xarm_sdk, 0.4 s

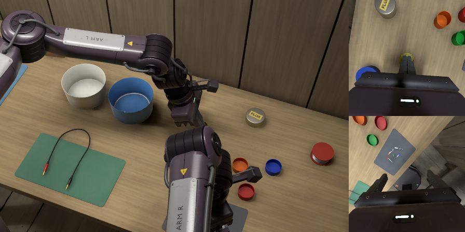R 509 -48 148, 0 0 -100, 0 -100 0, 110. L 640 245 22, 32 -23 -92, -60 -80 0, 0. Camera 279 -422 1136, 23 53 -82, 91 -41 -1
right.set_servo_cartesian([509.3, -47.8, 148.0, 179.9, 0.0, 0.0])
right.set_gripper_position(850)
left.set_servo_cartesian([639.8, 245.5, 22.4, -179.8, -23.0, -36.6])
left.set_gripper_position(1)

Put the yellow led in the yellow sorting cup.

right.set_servo_cartesian([509.3, -47.9, 148.0, 180.0, -0.1, 0.0])
left.set_servo_cartesian([639.8, 246.4, 17.3, -179.9, -23.0, -36.6])
left.set_gripper_position(55)
